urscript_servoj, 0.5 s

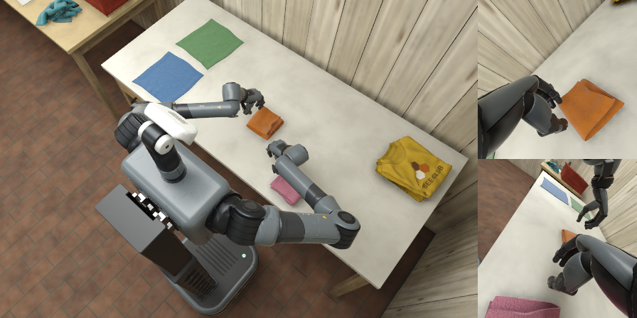R joints 49 56 -83 114 54 -31 6, 463 -43 876, -1 1 -100, 35 94 0, 30, tips 17 25 123, 26 71 124, 6 72 124, -15 70 121. L joints 20 43 -42 103 21 -59 42, 586 179 902, 0 1 -100, -99 17 0, 32, tips 17 -22 124, 26 -70 125, 6 -71 124, -15 -71 121. Torso joints 763. Base. Camera -95 -410 2230, 30 32 -90, 66 -75 -4
servoj([0.8485, 0.9856, -1.4550, 1.9828, 0.9457, -0.5388, 0.1125]) # right
rq_move(175) # right
set_thumb([0.017, 0.025, 0.123]) # right
set_index([0.026, 0.071, 0.124]) # right
set_middle([0.006, 0.072, 0.124]) # right
set_ring([-0.015, 0.070, 0.121]) # right
servoj([0.3553, 0.7503, -0.7354, 1.7953, 0.3717, -1.0280, 0.7364]) # left
rq_move(170) # left
set_thumb([0.017, -0.022, 0.124]) # left
set_index([0.026, -0.070, 0.125]) # left
set_middle([0.006, -0.071, 0.124]) # left
set_ring([-0.015, -0.071, 0.121]) # left
set_torso([0.763])
set_base([0.000, 0.000, 0.0000])

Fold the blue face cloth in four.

servoj([0.8328, 0.9717, -1.4214, 1.9848, 0.8870, -0.5754, 0.2007]) # right
rq_move(176) # right
set_thumb([0.017, 0.023, 0.124]) # right
set_middle([0.006, 0.070, 0.124]) # right
set_ring([-0.015, 0.071, 0.121]) # right
rq_move(169) # left
set_middle([0.006, -0.072, 0.125]) # left
set_base([0.000, 0.000, 0.0001])
